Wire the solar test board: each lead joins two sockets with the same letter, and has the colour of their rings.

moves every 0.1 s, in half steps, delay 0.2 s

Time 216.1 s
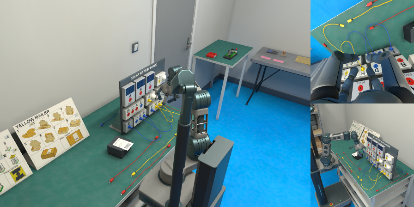C532 R526727625483594528405476520040t500471657i529500658m500530658r470500657e568675543

R411514428505512504500e497500481
R407518433508514506500e490502492
R405522436511516505500e476502505
R397522446513516505500
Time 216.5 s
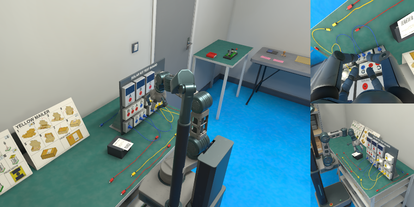C532 R508730609483593533407474527040t500471657i529500658m500530658r470500657e568674536

R394524453513518505500
R395522456513520505500e425502538
R392524463514520504500e405504540
R388526473514520504500e385508532
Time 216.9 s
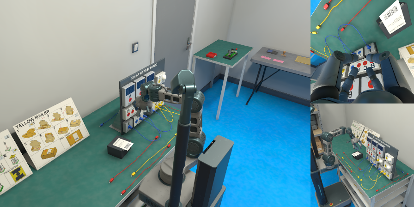C532 R487734598484589544412467535040t500471657i529500658m500530658r470500657e560674539

R387524479514520504500e371516518
R388526488512518503500
R387530500510518502500
R389534512508516501500
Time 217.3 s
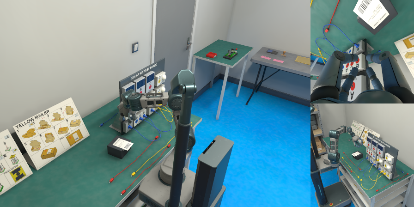C532 R464739593489584554419461544040t500471657i529500658m500530658r470500657e537676545

R394540525506516500500
R401544539506514500500
R410546554504514502500
R417548563502514501500
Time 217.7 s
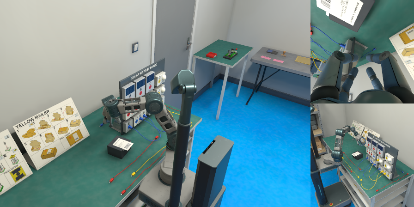C532 R441747597496581559425459552040t500471657i529500658m500530658r470500657e508684546

R428552574502514501500e403558529
R435554583499512502500e413560537
R447554591497512501500
R456554594497514501500
